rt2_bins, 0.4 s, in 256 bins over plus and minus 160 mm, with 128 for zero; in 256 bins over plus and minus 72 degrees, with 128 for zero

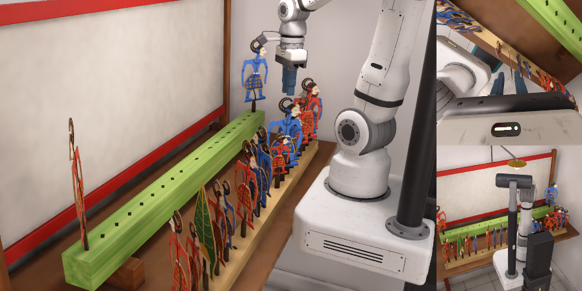R 302 -133 1131, 0 1 -100, 68 -73 0, 22. Base. Camera -90 1073 1468, 42 -82 -38, -89 -46 0

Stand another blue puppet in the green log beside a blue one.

0 129 126 95 128 128 128 204 128 128 128
